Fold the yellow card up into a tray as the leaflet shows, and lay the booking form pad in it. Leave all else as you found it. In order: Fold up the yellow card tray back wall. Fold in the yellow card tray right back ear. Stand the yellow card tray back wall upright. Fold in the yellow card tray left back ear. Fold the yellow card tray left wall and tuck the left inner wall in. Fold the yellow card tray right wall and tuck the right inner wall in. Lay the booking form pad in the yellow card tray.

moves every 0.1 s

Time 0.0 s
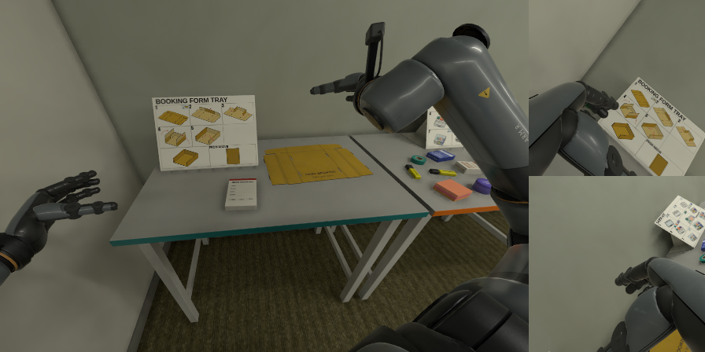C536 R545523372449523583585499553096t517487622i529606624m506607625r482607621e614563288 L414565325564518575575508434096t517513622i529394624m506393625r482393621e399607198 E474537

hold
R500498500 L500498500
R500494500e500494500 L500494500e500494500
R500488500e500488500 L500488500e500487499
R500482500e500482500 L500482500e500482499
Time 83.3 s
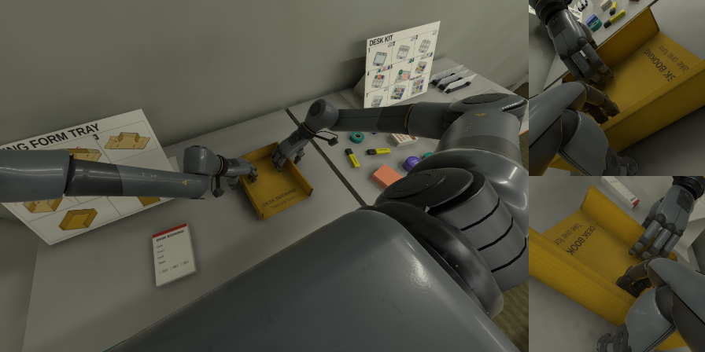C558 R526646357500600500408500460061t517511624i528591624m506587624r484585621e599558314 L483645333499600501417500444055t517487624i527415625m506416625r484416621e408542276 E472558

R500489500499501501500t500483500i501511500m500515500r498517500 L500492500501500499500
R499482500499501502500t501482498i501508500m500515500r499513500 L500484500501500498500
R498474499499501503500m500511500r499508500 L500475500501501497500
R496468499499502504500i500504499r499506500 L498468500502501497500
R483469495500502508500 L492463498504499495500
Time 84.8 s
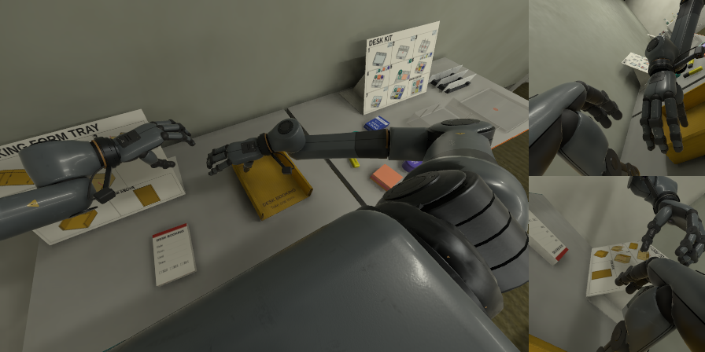C558 R471623334450586511415455473096t517487622i529606623m506607624r482607621e596571313 L444593328535586538438552441062t517493624i527414625m506414625r484414621e377530223 E472558

R454494462500503504500 L458467492509494490500
R455495459500503502500 L465472493508495491500
R457496455501503500500e454478539 L473479495506497493500
R462498454503502496500e444471540 L485490498503498496500
R466502453504501492500e435469536 L495498500
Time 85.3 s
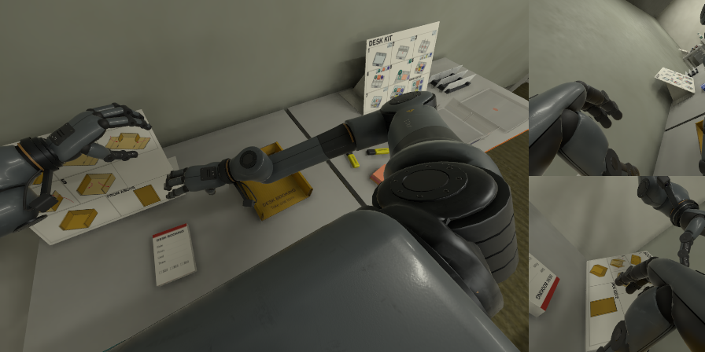C558 R447620311449585515415453477096t517487622i529606623m506607624r482607621e574565330 L428580326543574551451567444062t517493624i527414625m506414625r484414621e378528209 E472558

R472507450507500488500 L500500501
R475507447510499486500
R480510446514497482500
R485512448518496480500
R492510459517496483500e422475483
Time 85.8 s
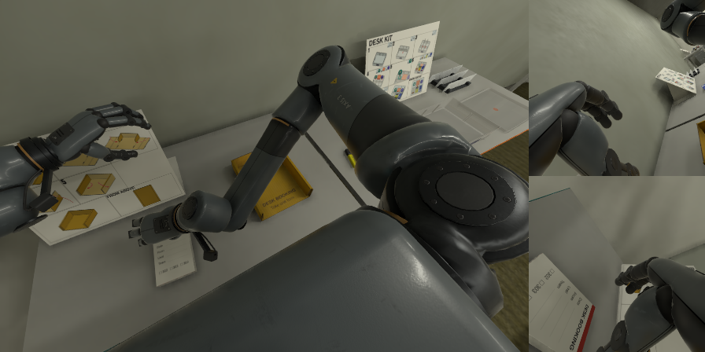C558 R434626284474591533407485468096t517487622i529606623m506607624r482607621e527550336 L428580326543574551452567444062t517493624i527414625m506414625r484414621e378528209 E472558

R497507472513497488500e445482481 L500500499
R499503487507499493500
R501501497
R501500500500500500500
L501500501
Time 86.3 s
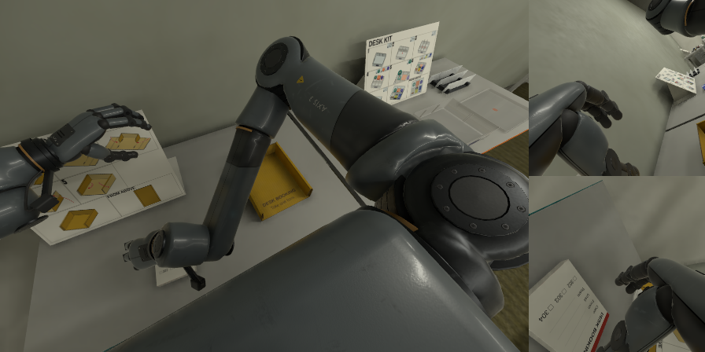C558 R434628277484588544406501465096t517487622i529606623m506607624r482607621e512545331 L428580326543574551452567444062t517493624i527414625m506414625r484414621e378528209 E472558

hold
Rt500498499i500504498m500501499 L499500499
Rt500490495i501512494m500507496r500504498
Rt500482490i502518489m500516490r499508495
Rt500481488i502516489m500517489r498517488
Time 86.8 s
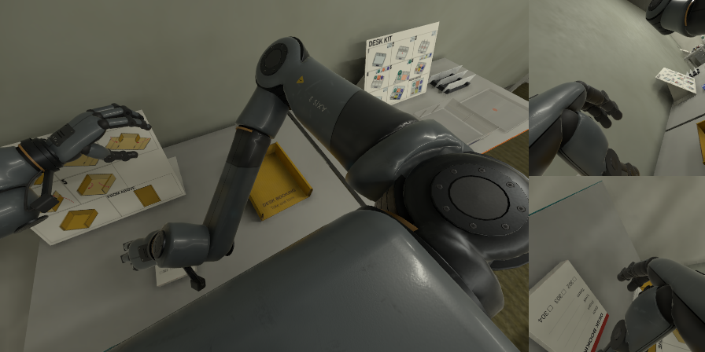C558 R434628277484588544406500465096t517478617i530617618m506614620r482611619e512546331 L428580326543574551452567444062t517493624i527414625m506414625r484414621e378528209 E472558

Rt500485489i501512489m500516488r498518486
Rt500492493i501508493m500510492
Rr499508493
Ri500502498m500502498
R500501500
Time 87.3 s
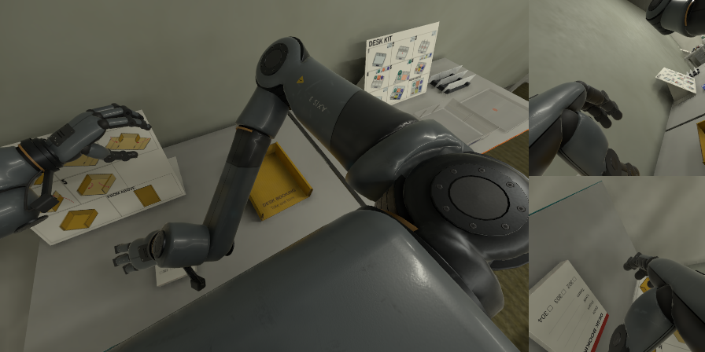C558 R434628277484588544406500465096t517463606i532630607m506631608r480630604e512546331 L428580326543574551452567444062t517493624i527414625m506414625r484414621e378528209 E472558

R500511500
R500523500
R500528500
R501527499e497519496
R501524499e498515497
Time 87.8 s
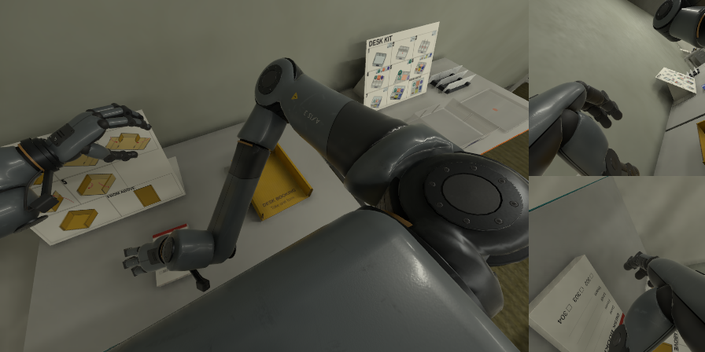C558 R434639277484588544406501465096t517463606i532630606m506631607r479631604e511554330 L428580326543574551452567444062t517493624i527414625m506414625r484414621e378528209 E472558

R500520500e499514497
R500517500e499512497
R500515500
R500509500
hold
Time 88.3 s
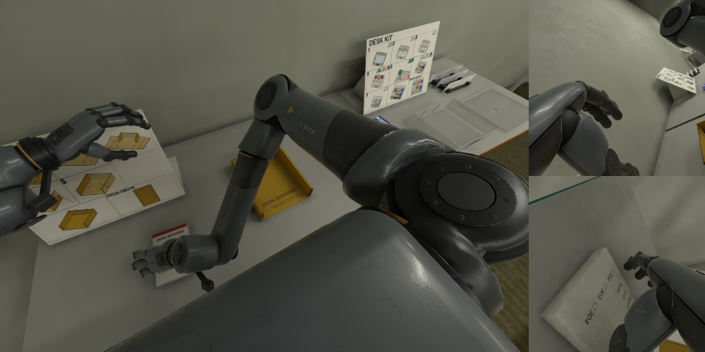C558 R434647277484588544406500465096t517463606i532630606m506631607r479631604e511559328 L428580326543574551452567444062t517493624i527414625m506414625r484414621e378528209 E472558

hold
R501500500
Rt500502501i500498502m500498502r500498502
Rt500505503i499495504m500495504r501495505
Ri499495504m500495504
Rt500504505i499495504m500495504r501495504
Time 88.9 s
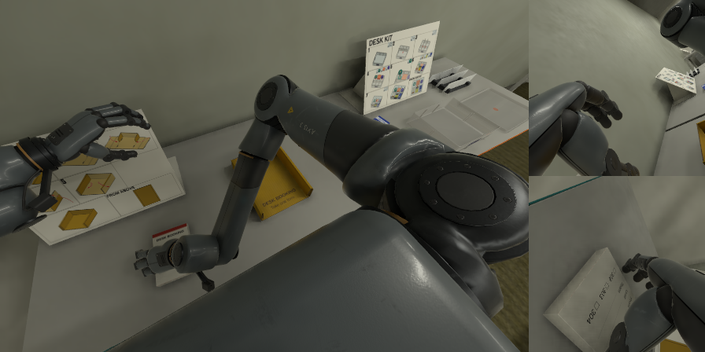C558 R434647277484588544406500465096t517468609i531625610m506626611r480626608e511559328 L428580326543574551452567444062t517493624i527414625m506414625r484414621e378528209 E472558

Rt500504505i500496503m500496504r501494504
Rt500505505i500497503m500496504r501495504
Rt500505503i500497503m500495504r500495504
Ri500496503m500495504r500496503
Ri499495504m500494504r501495504
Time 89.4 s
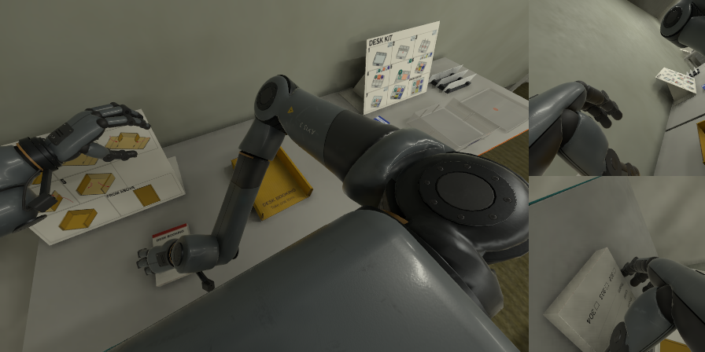C558 R434647277484588544406500465096t517474615i531619615m506619618r481619614e511559328 L428580326543574551452567444062t517493624i527414625m506414625r484414621e378528209 E472558

Rt500501501i499495504m500495504r501495503
Ri499495503m500494503r501495503
Rt500501501i499494504m500494503r501494503
Rt499501500i499494503m500494503
Rt499502500i499495503m500495503r500496503
